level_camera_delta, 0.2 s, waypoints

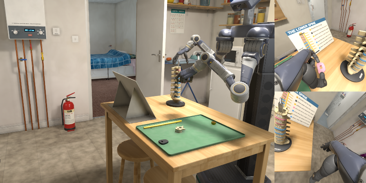R 380 237 1938, 0 100 0, -100 0 -5, 96, tips 15 -12 123, 21 106 124, 4 106 125, -13 107 122, -28 104 102. L 319 316 1501, -1 88 47, 100 0 3, 22, tips 17 -21 107, 17 -71 108, 7 -45 63, -10 -42 56, -22 -42 51. Base. Camera 1275, 0 25 97, 100 -1 0

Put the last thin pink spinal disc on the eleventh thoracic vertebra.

R500500500500500500500 L490471533501527500485t500491497i502511496m500500500r500499499l501501501 B500500500
